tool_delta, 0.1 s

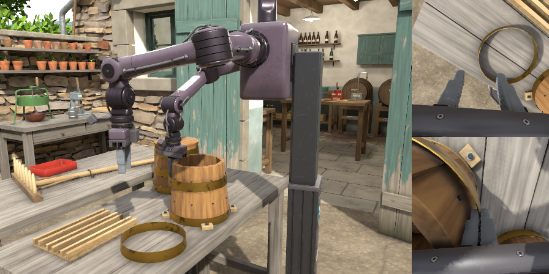R -147 426 1398, -7 100 3, -92 -7 38, 1. L -244 284 991, 0 100 0, 7 0 100, 44. Base. Camera 594, 0 19 98, 100 1 0

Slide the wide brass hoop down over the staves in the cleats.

R500500500500500501508 L500500500500500500500 B500500500
